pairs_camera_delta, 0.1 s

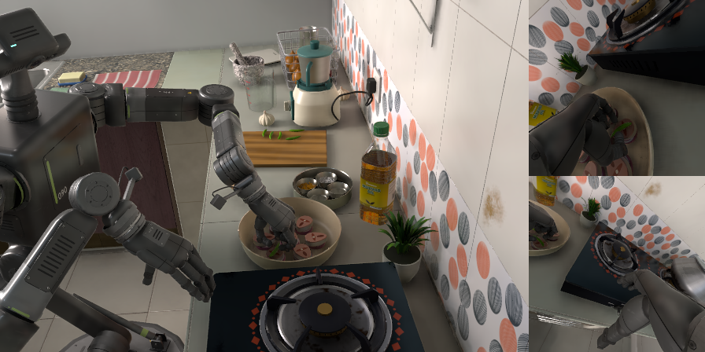R -154 191 918, 7 84 54, 98 6 -20, 96, tips 15 -12 123, 21 106 124, 4 106 125, -13 107 122, -28 104 102. L 29 170 1204, 7 84 54, -88 -20 43, 9, tips 18 -28 107, 18 -61 108, 7 -44 72, -9 -41 64, -21 -39 57. Base. Camera 1631, -7 -84 -54

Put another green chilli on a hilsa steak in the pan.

R: position x=+0 y=+0 z=+0 rotation rx=-0.1 ry=+0.0 rz=+0.0 | L: position x=+0 y=-37 z=+14 rotation rx=+0.2 ry=-1.3 rz=-0.4 grip=+2 thumb thumb_x=+0 thumb_y=+0 thumb_z=+0 index index_x=+0 index_y=-3 index_z=+0 middle middle_x=+0 middle_y=+0 middle_z=+1 ring ring_x=+0 ring_y=+0 ring_z=+1 little little_x=+0 little_y=+0 little_z=+2 | base forward=+0 left=+0 turn_left=+0.0
